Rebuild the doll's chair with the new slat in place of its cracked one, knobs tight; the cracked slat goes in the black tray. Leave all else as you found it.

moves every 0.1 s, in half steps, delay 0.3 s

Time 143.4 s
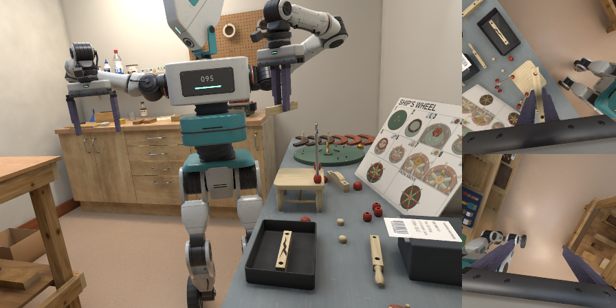C515 R377542512500600500400500500128e340488576 L531532470500600500429500570017e586476521

B500500458
L502500499 B500500469
R502500499 B500500481
L503500501
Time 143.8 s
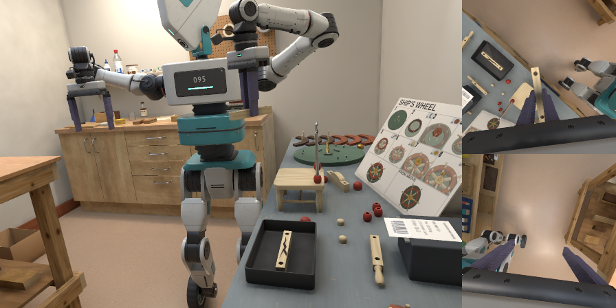C515 R365542531500600500402500519128e341488601 L509532461500600500443500583017e572476501

R501500497 L503500501
hold
hold
hold
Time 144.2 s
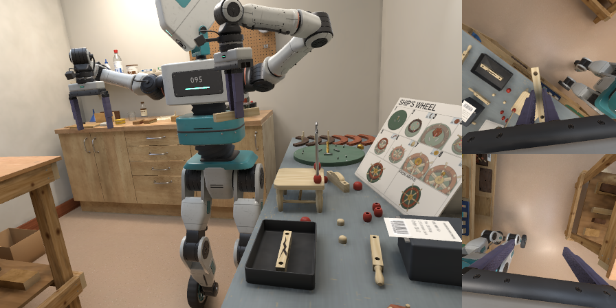C515 R362542538500600500403500525128e342488610 L501532459500600500449500586017e567476495

B501500500
B509500500
B523500500
B538500500
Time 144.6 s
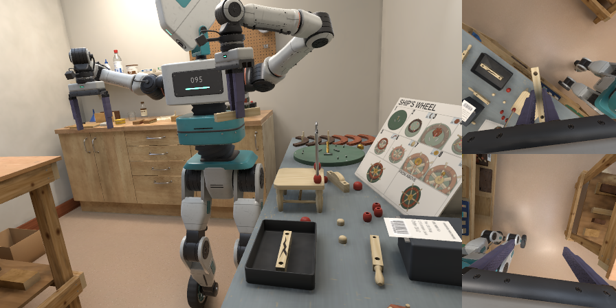C515 R362542538500600500403500525128e342488609 L502532459500600500449500586017e567476495

B549500499
B555500499
B557500500
B554500500
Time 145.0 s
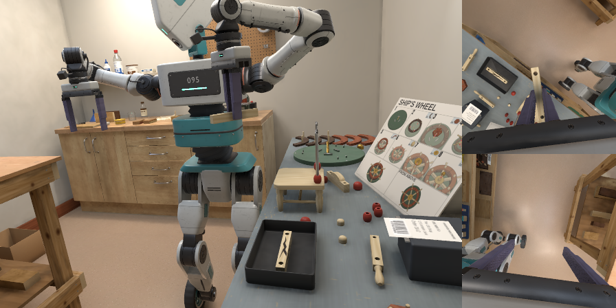C515 R359542526500600500403500525128e340488600 L499531448500600500449500586017e565476486

B546500500
B534500500
B519500500
B506500501
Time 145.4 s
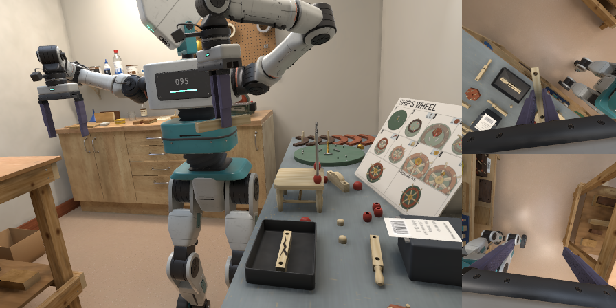C515 R354542505500600500403500525128e334488577 L493532427500600500449500586017e559476462

B499500508
B498500519
R501500497 L502500499 B499500531
B501500542
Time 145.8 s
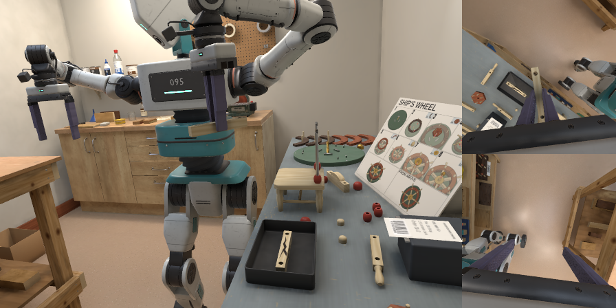C515 R351542495500600500403500525128e331488567 L491532417500600500449500586017e556476453

L503500501 B501500552
B501500560
R502498499 B500500566
B500500571
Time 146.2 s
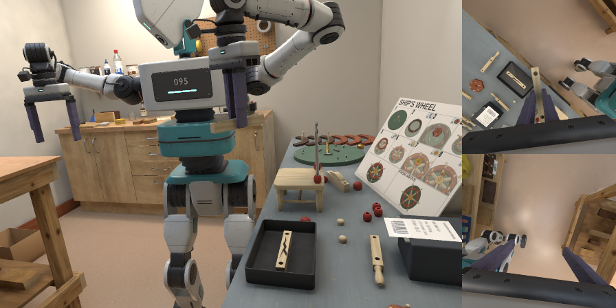C515 R357542484500600500401500515128e329488555 L504532421500600500440500580017e564476462

R502500499 L502500499 B500500575
B500500577
B500500576
B500500574
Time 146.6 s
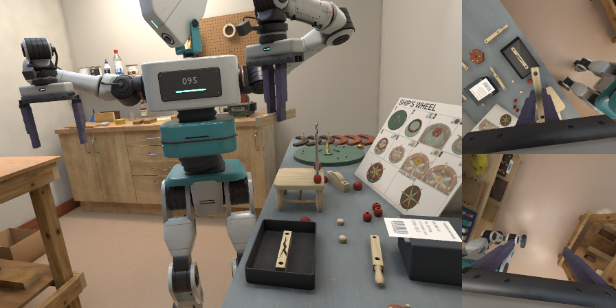C515 R369542466500600500400500497128e329488528 L525532431500600500427500568017e578476483

B500500571
B500500566
B500500558
B500500549
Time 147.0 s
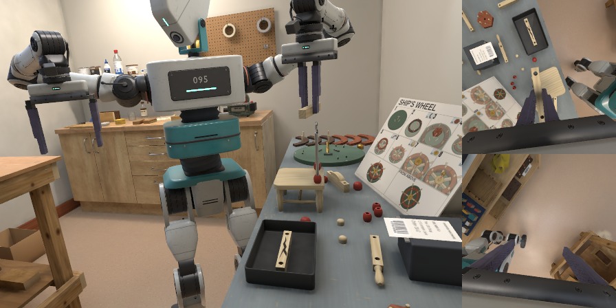C515 R392542444500600500404500471128e336488497 L552532450500600500411500546017e588476511

R498500501 L497500499 B500500540
B500500530
B500500519
hold
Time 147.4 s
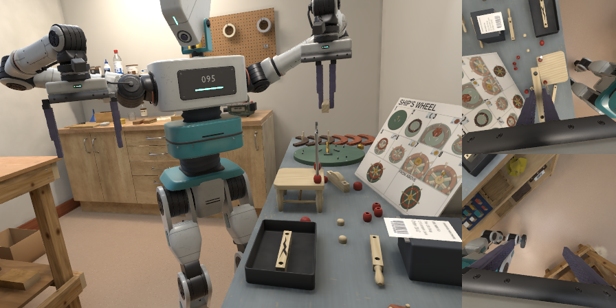C515 R409542433500600500411500455128e346488474 L566532466500600500405500531017e591476535

R497500499 L499500498
hold
hold
hold
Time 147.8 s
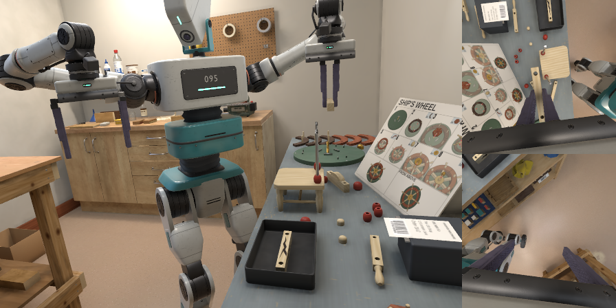C515 R414542431500600500413500451128e350488467 L569532471500600500403500526017e591476542

L478482478
L455466455
L446480444
L447506448500498500500
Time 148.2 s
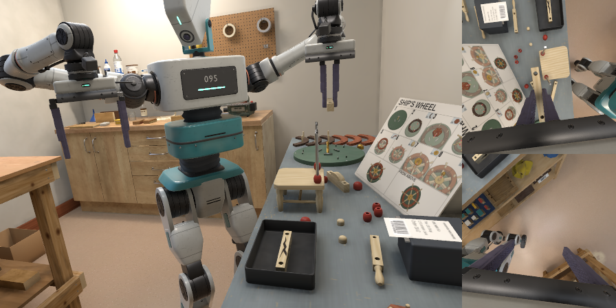C515 R414542431500600500413500451128e350488468 L569532471500600500404500526017e591476542

L464540464
L481562480
L494556492
L499534498
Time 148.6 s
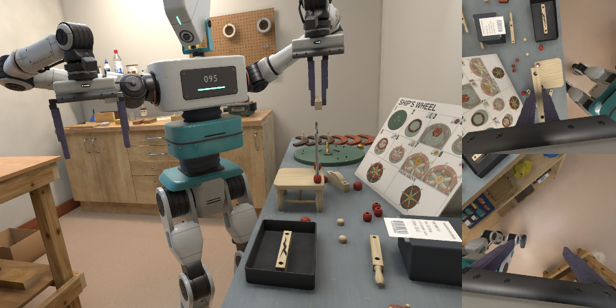C515 R414542430500600500413500451128e350488468 L557529459500600501403500526017e585473530

L500514500e502500504
hold
hold
hold
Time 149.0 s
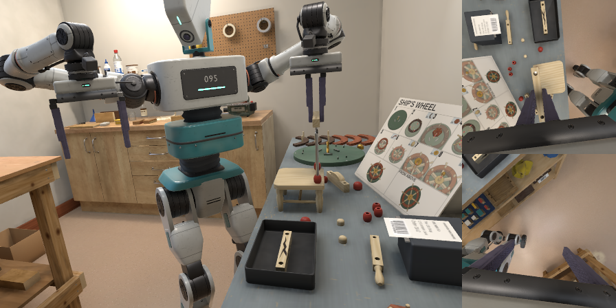C515 R414542430500600500413500451128e350488467 L556540458500600500403500525017e585477527

L502500499494500496500
L502498499489500492500
L500498500491498496500
L500500500
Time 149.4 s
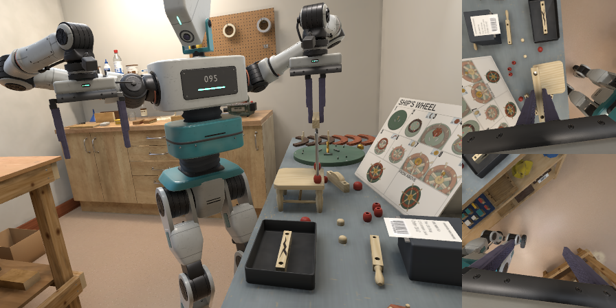C515 R414542430500600500413500451128e350488468 L556540458500600500403500526017e585476527

L500510500500500500500
L500518500
L498516501
L499508503
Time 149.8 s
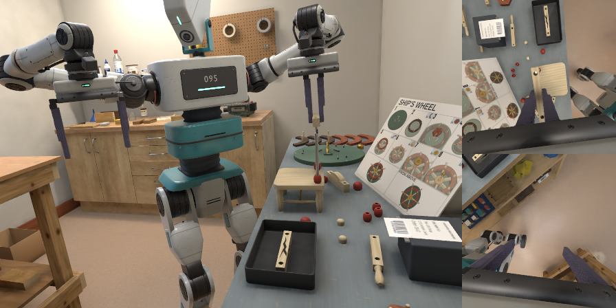C515 R414542431500600500413500451128e350488468 L556540458503600494403504525017e586476529

L499502503
hold
hold
L498510501
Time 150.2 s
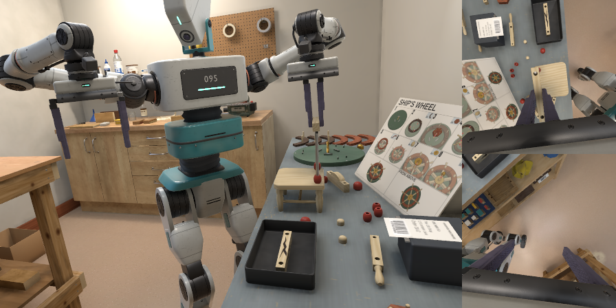C515 R414542430500600500413500451128e350488468 L556543458503600494403505525017e587477529

L498524501501500502500
L500546500506500504500
L500564500510500506500
L500578500509500504500
L501582497e504530487
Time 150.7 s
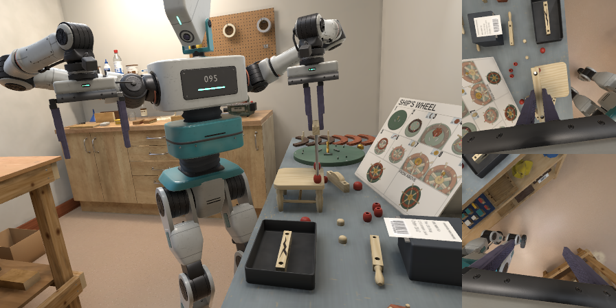C515 R414542431500600500413500451128e350488468 L556546458503600495403504525017e587478529

L499576498e504526491
L500566500e506526495
L500548500e504520496
L500530500498500501522e504514498
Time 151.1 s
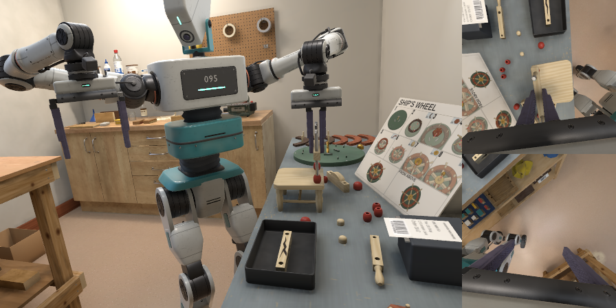C515 R414542430500600500413500451128e350488468 L556563458500600501403500525017e588485525

L500512500e500502500
hold
hold
hold
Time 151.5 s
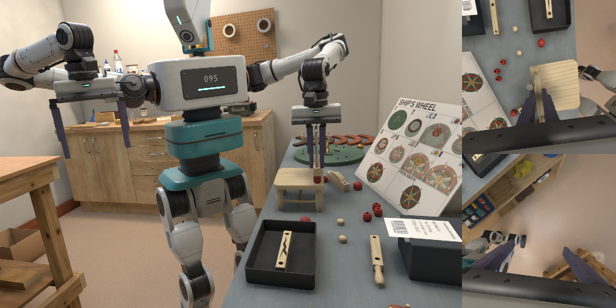C515 R414542430500600500413500451128e350488468 L555573458500600500403500525017e589489524

L500500500
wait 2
L500470500
L500436500
L500406500
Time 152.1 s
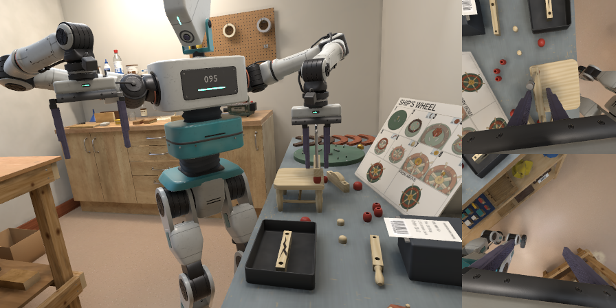C515 R414542431500600500413500451128e350488467 L556573458500600500403500525039e589489524

L500392500
L500384500
L502386504
L507400514502504499500
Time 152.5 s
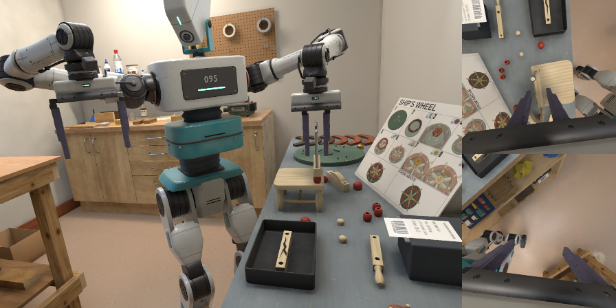C515 R414542431500600500413500451128e350488467 L556564458500600499403500525039e588484526

L512420530502512499500e495468527
L521458552500522500500
L529498572500534500500
L534536581502548499500
